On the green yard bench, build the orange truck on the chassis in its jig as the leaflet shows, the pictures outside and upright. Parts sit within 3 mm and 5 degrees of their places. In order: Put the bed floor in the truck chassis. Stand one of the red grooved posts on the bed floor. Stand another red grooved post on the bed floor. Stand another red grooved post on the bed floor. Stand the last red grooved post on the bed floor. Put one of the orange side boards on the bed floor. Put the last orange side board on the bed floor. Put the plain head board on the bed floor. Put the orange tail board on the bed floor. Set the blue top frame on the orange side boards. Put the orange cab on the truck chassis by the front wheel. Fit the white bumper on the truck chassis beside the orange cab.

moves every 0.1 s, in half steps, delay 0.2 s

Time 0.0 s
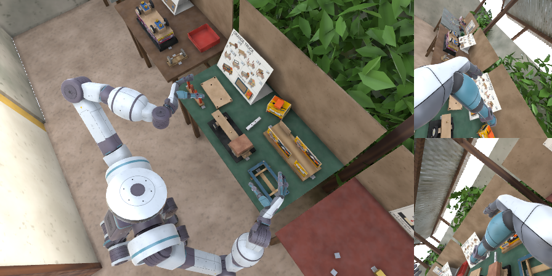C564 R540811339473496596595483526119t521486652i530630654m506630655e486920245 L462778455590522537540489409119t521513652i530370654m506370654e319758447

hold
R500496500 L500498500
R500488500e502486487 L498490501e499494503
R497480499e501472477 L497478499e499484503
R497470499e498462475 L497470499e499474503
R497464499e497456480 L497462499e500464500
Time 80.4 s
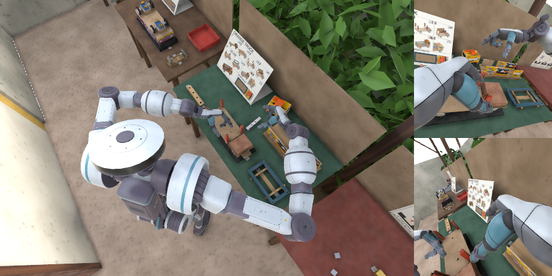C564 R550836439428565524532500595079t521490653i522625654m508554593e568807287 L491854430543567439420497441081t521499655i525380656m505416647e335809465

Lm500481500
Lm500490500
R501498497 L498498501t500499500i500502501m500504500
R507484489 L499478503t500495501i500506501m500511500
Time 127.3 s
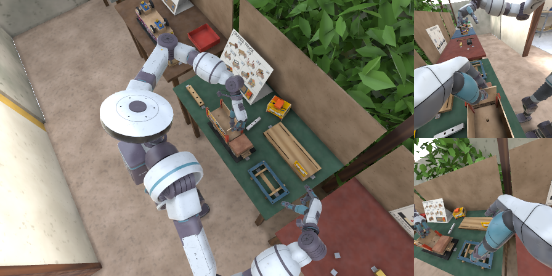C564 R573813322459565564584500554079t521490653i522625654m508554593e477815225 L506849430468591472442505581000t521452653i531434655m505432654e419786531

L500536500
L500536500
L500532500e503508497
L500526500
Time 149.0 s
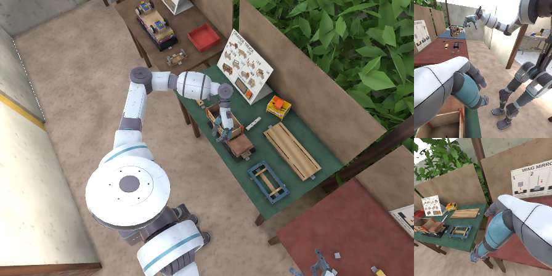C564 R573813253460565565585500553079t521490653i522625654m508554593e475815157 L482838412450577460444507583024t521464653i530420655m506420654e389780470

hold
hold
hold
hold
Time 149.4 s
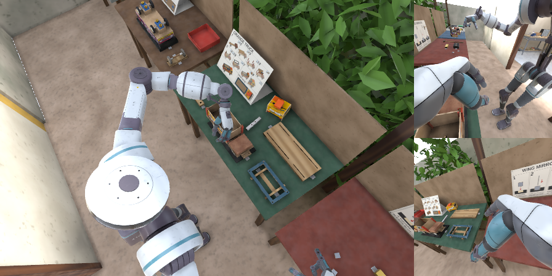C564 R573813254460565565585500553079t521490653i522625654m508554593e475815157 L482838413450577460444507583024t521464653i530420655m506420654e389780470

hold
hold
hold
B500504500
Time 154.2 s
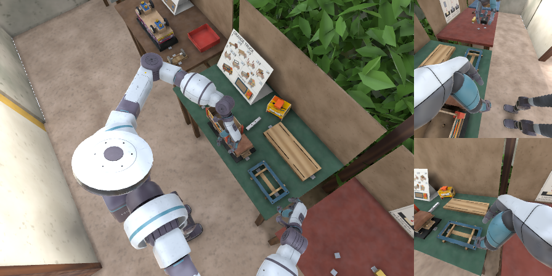C564 R565842318470584546584501554028t521525653i522592655m509554593e495781187 L494850399456583466417476550028t522476653i522409655m508446593e403778490

R506524530495502497500t501507499i501492499m500500499e506566519 L533520459498480494500i501505499m500500499
R506524532494502496500t500499500i500501500m500501500e505584526 L532518458498478494500t501500500i500501500m500499500
R506526536494500494500t500500501i500501501e506586532 L531518456497478492500t500499500
R506540549489500493500m500500501e514598548 L532522458497478492500m500500501
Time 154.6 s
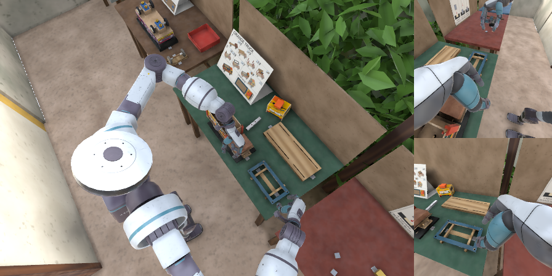C564 R566847323472586543585501553020t522530652i523585654m509554592e497792191 L500854391463584461410479539023t521473653i523413654m508446592e409780488

R509550564486500490500 L533524459495476491500
R512560580484500489500 L535524461493474492500
R512576593481500487500 L537528458491472492500
R512582599481500487500 L539528459490468491500
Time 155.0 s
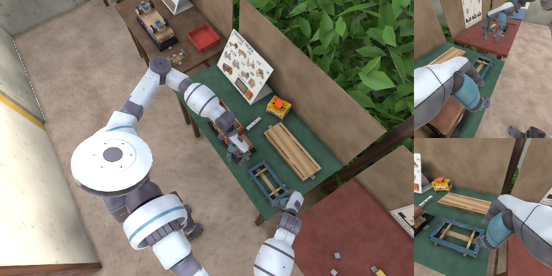C564 R569858336478591534584500554023t521528654i522589655m509554593e501813204 L509859381476585453404485521023t521472653i522411655m508446593e414784486

R510580592483500487500 L540532461488464489500
R508570573485502488500 L539536466485462488500
R501556548 L538540468484460489500
R499538523 L538542476484458489500e471618459
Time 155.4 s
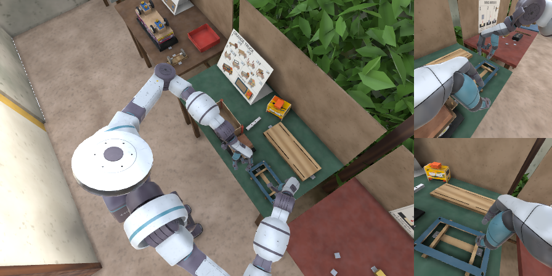C564 R572873352484596524584501554023t521528654i522589655m509554593e506832225 L517865373491582444400491502023t521472653i522411655m508446593e415799482

R500520506499500498500 L537546483482456489500e465620453
L534548488481454487500e451630443
L525556500480454490500e438636434
L520552508482458489500e437622433
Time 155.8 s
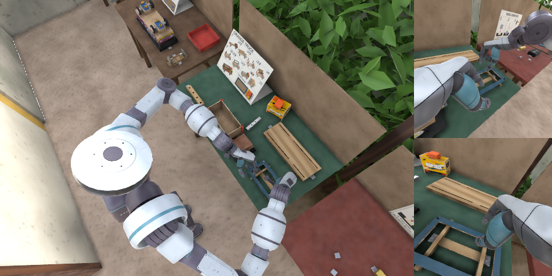C564 R572879357486597522585500553023t521528654i522589655m509554593e506836229 L526873368515575435404496473023t521472653i522411655m508446593e409823472

L512546511487468492500e444594441
L507536508492478494500e459568455
L504518505e477536474
L501512502499494498500e490516489
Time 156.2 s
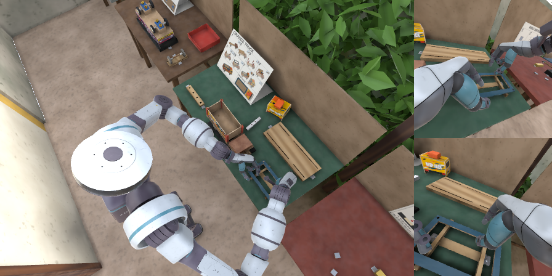C564 R572879357487597522585500553023t521528654i522589655m509554593e506836229 L531882368536566434414497450023t521472653i522411655m508446593e399842461

Le496504495
hold
hold
R499508498 L504508499
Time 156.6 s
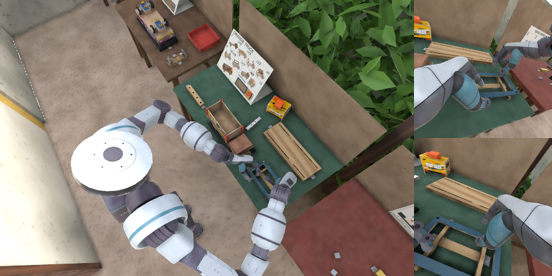C564 R572880357486597522585500553023t521528654i522589655m509554593e506836229 L531884368539565435415498448023t521472653i522411655m508446593e397843460

R499516496t500503500i500496500 L509516495t500498500i500502500
R501526496i500497499 L511522490t500495500i501506500
R501528496t500507499i501493499m500500498 L513524489502498499500t500498500i500502500
R499530498t500502500i500497500m499500500 L513528489t500493499i500507499m500500498
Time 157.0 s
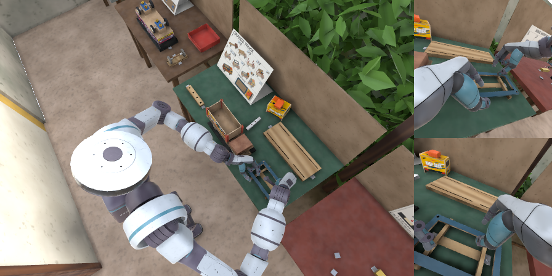C564 R572882357486597522585500553021t522529654i522587655m509554593e505836228 L532886368539565435415498448021t521471653i522412655m508446593e398845458

R497528499500502500500t500503499i500498500m499500500 L511528488t500498500i500502500m500500499
R496524501t501509498i501493498m500500498 L509522489t500495499i501506499m500500499
R497518503500500500500t499500500i500499500m501500501 L507516489t500501500i500499500m500500501
R499510503t499497501i499502501
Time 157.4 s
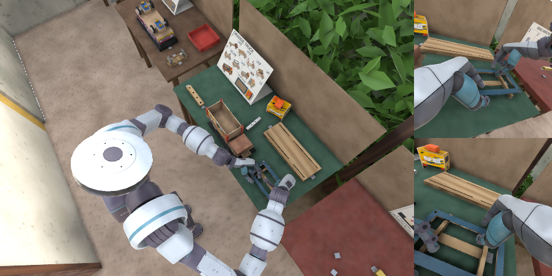C564 R572888356486597522585500553014t522534653i523582655m508554592e503839229 L535892365539566435415498447014t522466653i523418655m508446592e400849454

L500504500
Ri500501500
Rt500502500i500498500 Lt500499500i500501500
Rt500506500i501494500 Lt500496500i500504500
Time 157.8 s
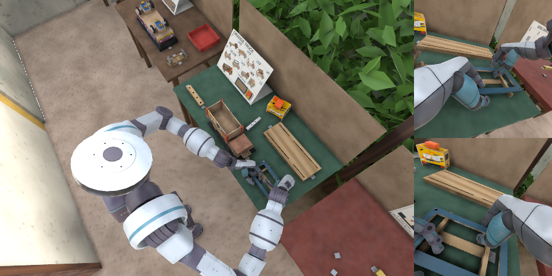C564 R572890356486597522585500553014t521533653i523582655m509554593e503839229 L535893364539566436415499447014t521466653i523417655m508446592e400850453

hold
Rt500505500i501494500 Lt500496500i500504500
Rt500505500i500495500 Lt500497500i501504500
Rt500505500i500499500 Lt500497500i501504500
Rt500502499i500496499 Lt499497500i500504500
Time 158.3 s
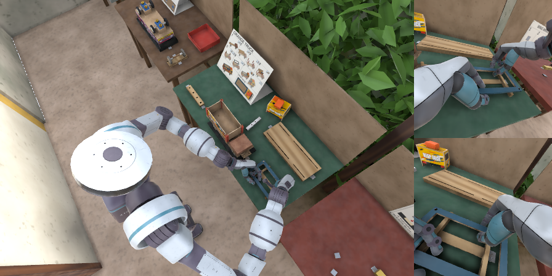C564 R572890356486597522585500553004t521540653i524576655m509554593e503839229 L535893364539566436415499447007t522461653i524422655m508446592e400850453

Rt501508497i502490497m500500497 Lt499497500i499499500
Rt502513496i503484495m500499496 Lt500501500i500501500
Rt502516495i503483494m500499496 Lt501495498i501507498m500500499
Ri502483494m500500496 Lt501489497i502513496m500500496
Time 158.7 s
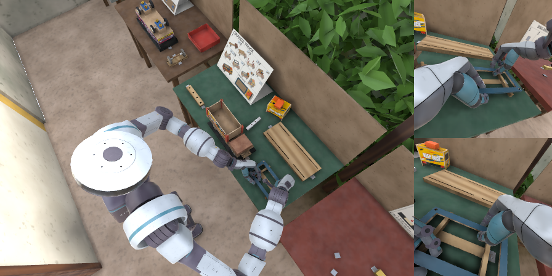C564 R572890356486597522585500553002t522541653i524575655m509554591e503839229 L535893364539566436415499447005t521460653i523423655m508446592e400850453

Rt501516495m500500496 Lt502485496i503516495
Rm500500496 L500502500m500500496
Rm500500496 Lt501490497i502510497m500500496
R500498500 L500498500t500495499i500505499m500500496
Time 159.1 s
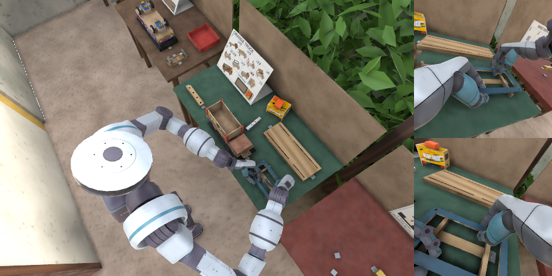C564 R572890357486597522585500553002t521541653i524574655m509554585e503839229 L535893364539566436415498447002t522459653i525426655m509446587e400850453

R500490500m500500496 L500490500m500500496
R502480499 L500480500i500506498m500500496e508490510
R502474499 L500474500m500500496e510486511
R500474500i503484495m500501498 L500476500
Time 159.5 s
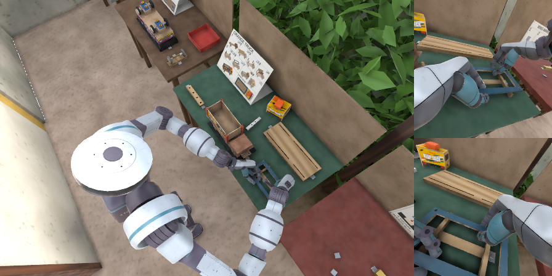C564 R572888356486597522585500553002t521541653i524574655m509554581e503839229 L535891364539566436415498447004t522459653i524425655m509446583e400849454

R500482500 L499484498m500499497
hold
L500500500
hold
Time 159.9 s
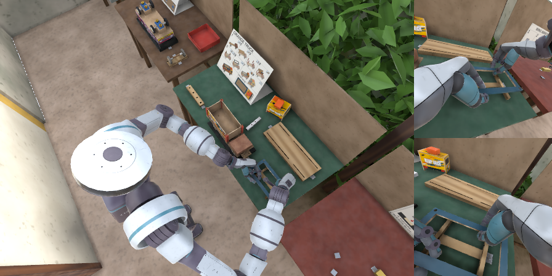C564 R571884357486597522585500553002t522541653i524574655m509555579e504837229 L535888364539566436415498447004t522459653i524425655m509445579e401848455

hold
hold
R500488500 L500488500
R500474500 L500472500
R500454500 L500454500
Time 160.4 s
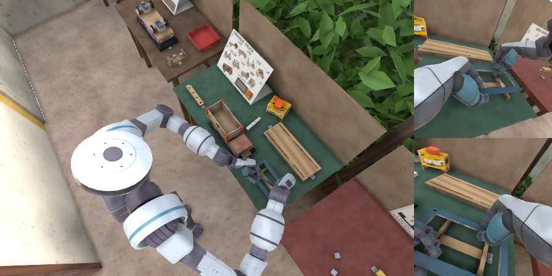C564 R572884357486597522585500553002t522542653i524574655m509555579e504837229 L535887364539566435415498447004t522459653i524425654m509445579e401847455

R499442503 L500442500e515474520
R498426507 L498426507e517464530
R492420513 L492418513t500493498e512460534
R480420530 L480420528t500491497i501508498e495456542
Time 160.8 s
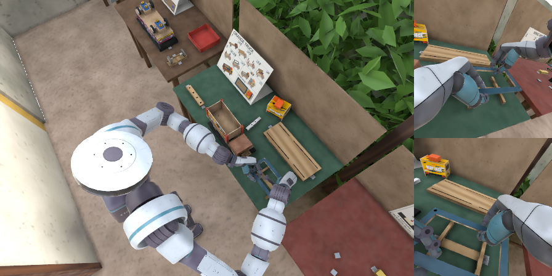C564 R572872357487597522585500552002t522542653i524574655m509555579e507834228 L536875365540565436416499446004t522459653i524425654m509445579e404843459

R471426546501500502500 L471426546t501489497i502510497
R461438560 L463436559500502500500t501488496i502512496
R453450568 L455450568t501487496i502514496
R451462574 L453462573t501485495i502515495e439438557
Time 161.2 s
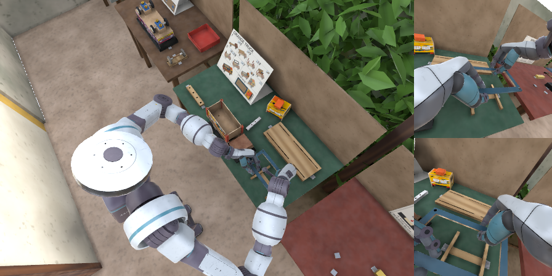C564 R566857365486596522585500552002t522542653i524574655m509555579e512833235 L530860373540566436416498446003t522458653i524425654m509445579e400833468

R450470576 L452468575500502500500
R448476579 L450474578
R447478579 L448478579501502502500
R447480579e515514582 L448480579e422432539
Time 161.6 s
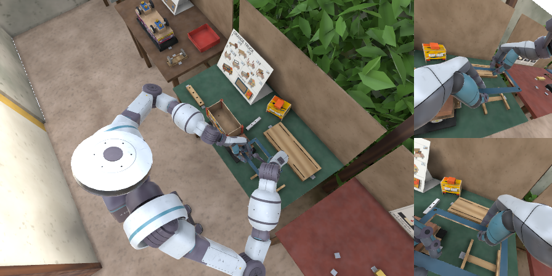C564 R556850381486596522585500552002t521542653i524574655m509555579e516838250 L520853389539566436415498447003t522459653i524426654m509445579e385821479

R448480579 L449480581e421430535
R448480579 L449482581500502500500e419430529
R446482577 L450482578e419430523
R447480579500500500500 L450480578e422426518
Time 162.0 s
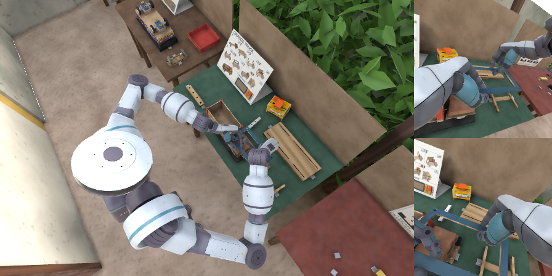C564 R545846398486596522585501552002t521542653i524574655m509555579e518841268 L509848405539566436415498447003t522459653i524426654m509445579e368808486

R447480579 L448480579
R446484577 L449482581
R446482577t503515495i502483494m500501499 L451480580
R448482577 L453480579
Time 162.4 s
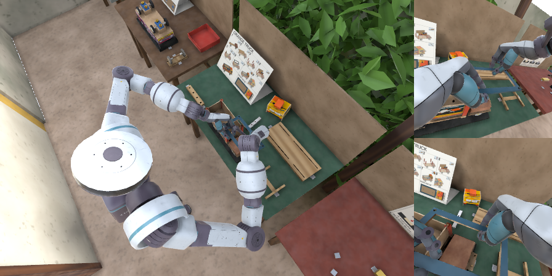C564 R534842414486596522585501552002t521542653i524575655m509555579e518843286 L498844422539566436415498447003t521459653i524426654m509445579e352793489

R451484574 L454482577502502499500
R455486566e493494572 L460486568
R460490558e493494561 L465490558
R466494549e490496552 L470494550500500500500
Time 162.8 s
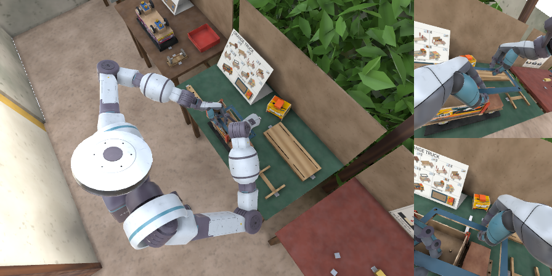C564 R524838431486597522585501552002t521542653i524575655m509556578e517843304 L487840439538566436415498448003t521459653i524426654m509445579e338780488

R469500544501500502500e488500544 L474498547
R471502539 L478500541
R472506537 L479506539
R475510534e503488522 L481510536
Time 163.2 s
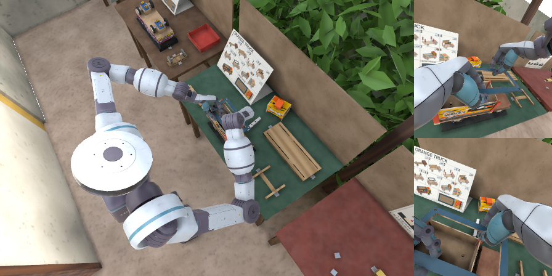C564 R517838440485596522586501552002t521542652i524575655m509556578e515842314 L481839448538566435415498448003t521459653i524426654m509445579e331774487

R477514531e515476514 L482514534502500499500
R480522528e510486511 L484520529
R482530523e495502510 L487528525
R485536518 L491536522
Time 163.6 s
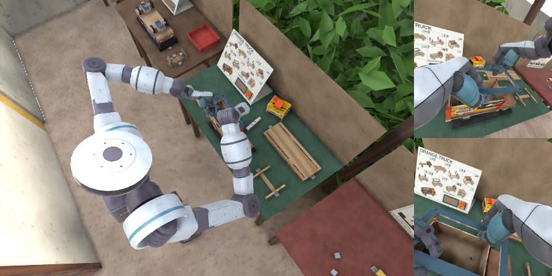C564 R514840446486596522586501552002t521542652i524575655m509556578e516839318 L477841453538566436415498448003t521459653i524426654m509445579e327772485

R490536514 L494536515500500500500
R494538506 L499538509
R496532501 L501530504
R497518499 L503518501
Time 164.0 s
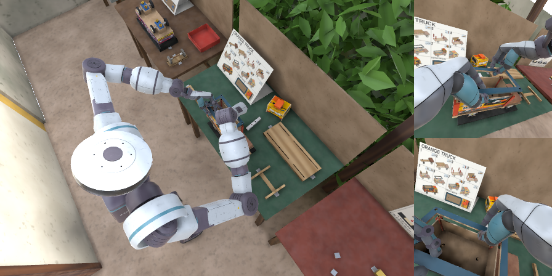C564 R512848449485596522586501552002t521542652i524575655m509556578e513841319 L475849457538566435415498448003t521459653i524427654m509445579e327773485

hold
Lt502484495i502513496
hold
hold
R499510498502500499500 L504508499502500499500
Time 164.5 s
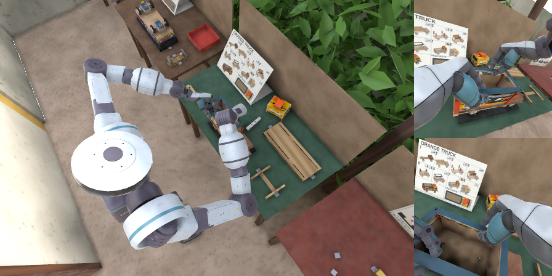C564 R512850449486596523586501552002t521542652i524575655m509556578e513842319 L475851457538566435415498448003t521459653i524426654m509445579e327774485

R499514498 L505514496501498497500
R499518498 L503518497
R499514498500498500500 L504516499
R499514498 L504514501
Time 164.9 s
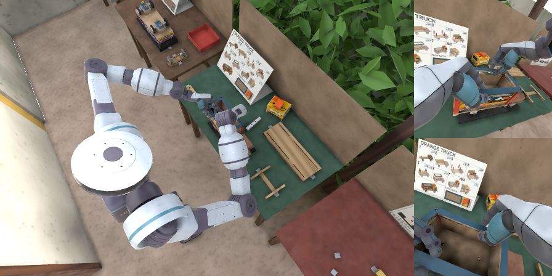C564 R512852449486596523586500551002t521542652i524575655m509556578e512843318 L475853457539566436415499447003t521459653i524426654m509445579e327775485

R499510498 L504510499
R500508500 L504506499
L504506499
R497504499500500500500 L503506501
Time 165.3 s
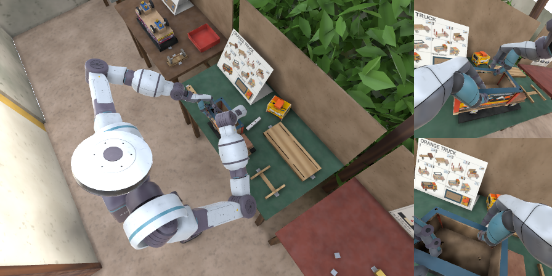C564 R512853449486596523586500552002t521542652i524575655m509556578e512844317 L475855457539566436415499447003t521459653i524426654m509445579e328775485

R497504499 L503504501502502499500
R497504499 L502502499502500499500
R499504498500498500500 L503502495
hold
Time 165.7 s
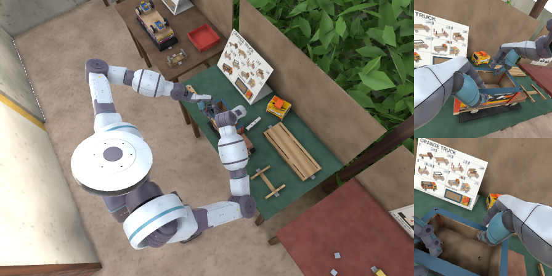C564 R512854449487596523586499552002t522542652i524575655m509556578e512844317 L475855457539567436415499448003t521459653i524426654m509445579e328775485

R501504497501500502500 L506504498
L507504502500502500500
R502504499
hold
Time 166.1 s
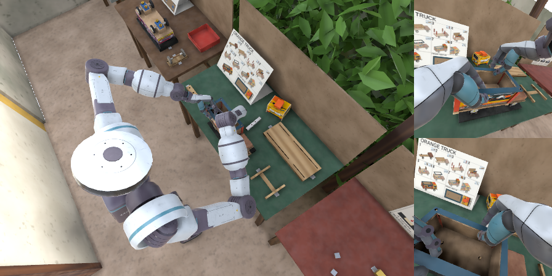C564 R512854449487596523586499552002t521542652i524575655m509556578e511844316 L475856457538567436415499448003t521459653i524426654m509445579e328776486

R497502499 L501502497
R497504499 L501504497
R497506499 L502506499
Rt502514496i503482494
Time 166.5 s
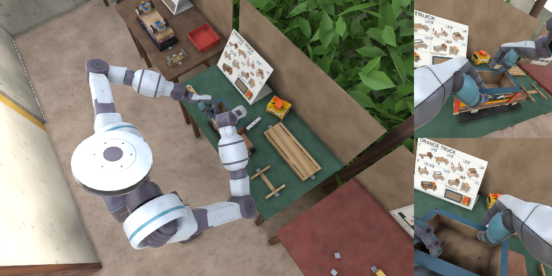C564 R512854449487596524586499552002t521542652i524575655m509556578e511844316 L475856457538567436415499448003t521459653i524426654m509445579e328776486

hold
hold
hold
R501504497 L504502499499498498500
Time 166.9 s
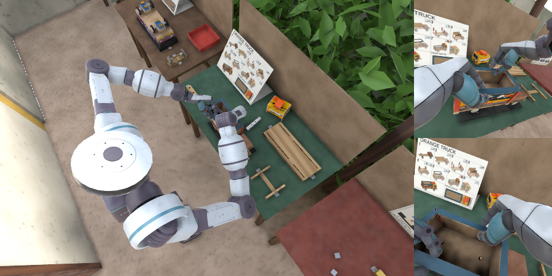C564 R512855449487596524586499552002t521542653i524575655m509556578e511845316 L475856457538567436415499448003t521459653i524427654m509445579e329776486

Rt502510497i502486496 L506504498t502488497i501509497
Rt501504499i501495499 Lt501496499i501503499
Rt500499500i500501500 Lt500501500i500499500
hold
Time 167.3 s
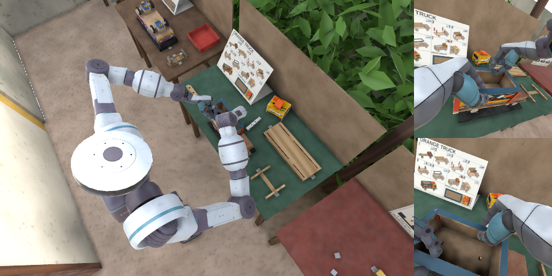C564 R512855449486596524586499552003t521542653i524576655m509556578e511845316 L475857456539566436415499447004t522460653i524426654m509445579e329776486

Rt500499500 Li500499500
Rt500499500i500500499 Lt500500499
Rt500497500i500502499 Lt500502500i499497500
R502502499t500493500i499506499m500498503 Lt500505500i499494500m500501503
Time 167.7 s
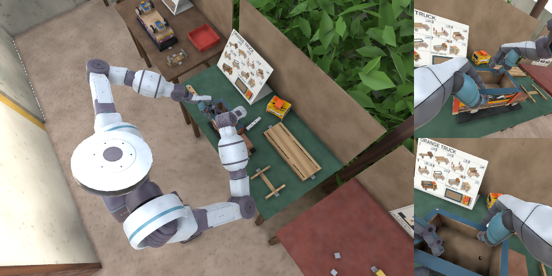C564 R512855449486596523585500552006t521541653i523578655m509556578e511845316 L476857456539566436415499447007t521462653i524425654m509445579e329776486

Ri499506500m500499507 L500500500t500506500i499494500m500500505
Ri499503500m499501509 Lt500503500m500503507
R502496499t500497500i500501500m500500508 L498496501i499497500m500501508
R503480497t501495501i500502500m500500503e511488502 L494482508t500503500i499495500m500499505
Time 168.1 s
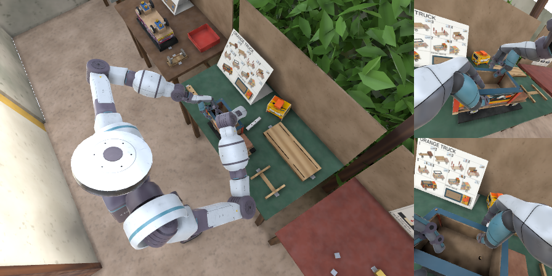C564 R512855449486596523585500552015t521534653i523584655m509555586e511845316 L476857456539566436415499447014t521468653i523418654m509447585e329776486

R504460492m500500503e516480505 L489466518m500498504
R503444491t500497500m500500503e518478509 L486454526m500500503
R503444491m500500503e516480509 L484454527m500500503
R503464495m500500502 L489470516m500500503
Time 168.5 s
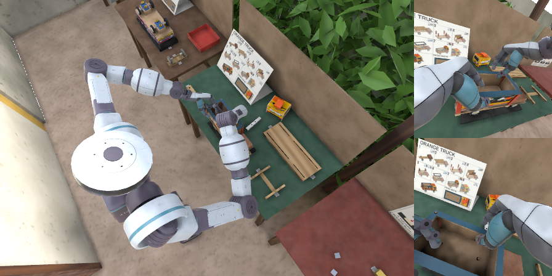C564 R513847448486596524586499552020t521530653i523586655m509554591e514842317 L473849460539566436415499447020t521470653i522413655m509446591e326773485

Rm500500502 L496488506
hold
hold
hold
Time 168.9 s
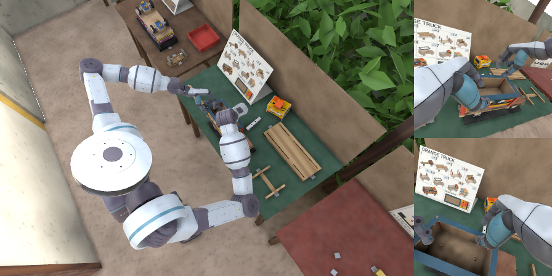C564 R513844447486596523586500552020t521529653i523586655m509554593e515840318 L472847462539566436415499447020t521470653i522413655m509446593e323771484

hold
hold
hold
hold
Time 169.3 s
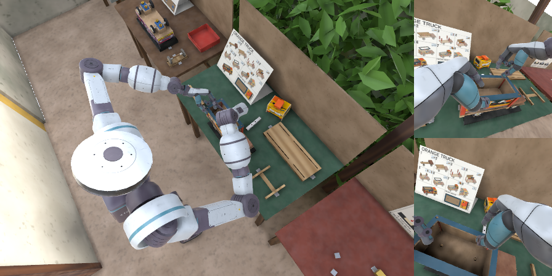C564 R513844447486596523585500552020t521529653i523586655m509554593e515840318 L472847462539566436415499447020t521470653i522413655m509446593e323771484

R506486487497496505500 L511492502t500505500i499496500
R516474467496492512500 L521484506500498500500t500508500i499492500
R530466439494486521500 L527484506500496500500t500511501i499490500
R540470413495480529500 L528494503501492502500t501511501i500489500
R546472392499476534500e528496402 L527500499500490500500t501508500i500492500
